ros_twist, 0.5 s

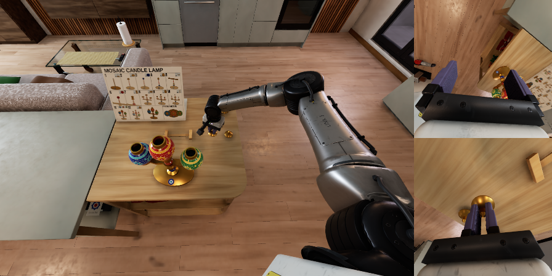R 548 -387 89, 1 0 -100, 93 36 0, 13. L 420 310 444, 0 0 -100, 93 -36 0, 94. Base. Camera 212 -46 753, 40 -36 -84, -66 -75 0

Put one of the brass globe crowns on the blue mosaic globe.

right_twist: {linear: {x: 0.026, y: 0.157, z: 0.179}, angular: {x: 0.01, y: 0.00, z: 0.39}}
right_gripper: {position: 0.000}
left_twist: {linear: {x: 0.000, y: 0.000, z: 0.000}, angular: {x: 0.00, y: 0.00, z: 0.00}}
left_gripper: {position: 0.094}
cmd_vel: {linear: {x: 0.000, y: 0.000}, angular: {z: 0.000}}
